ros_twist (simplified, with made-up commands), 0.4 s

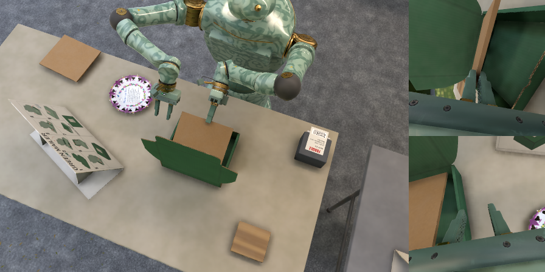R 583 -179 894, 54 4 -84, 6 -100 -1, 41. L 535 7 908, 88 4 -47, -47 -4 -88, 6. Base. Camera 1118 224 2140, -38 -15 -91, -40 92 1

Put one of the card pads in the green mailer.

right_twist: {linear: {x: 0.000, y: 0.000, z: 0.000}, angular: {x: 0.00, y: 0.00, z: 0.00}}
right_gripper: {position: 0.041}
left_twist: {linear: {x: 0.027, y: 0.005, z: -0.149}, angular: {x: 0.00, y: -0.09, z: 0.01}}
left_gripper: {position: 0.000}
cmd_vel: {linear: {x: 0.000, y: 0.000}, angular: {z: 0.000}}
